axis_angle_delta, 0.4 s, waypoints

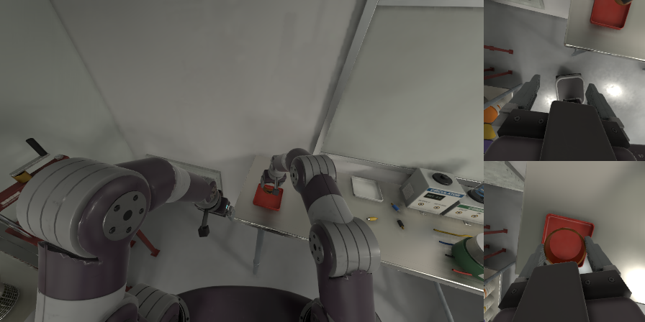R 615 -122 110, 32 4 -95, 12 -99 0, 76. L 375 96 232, 28 -8 -96, -27 -96 1, 92. Base. Camera 26 3 817, 73 2 -69, 3 -100 0

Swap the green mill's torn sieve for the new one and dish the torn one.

right position: 0.0 0.0 -1.0; rotation: 0.14 -0.77 0.63 0.2; gripper: 6.7
left position: 0.0 0.0 0.0
base: 0.0 0.0 0.0
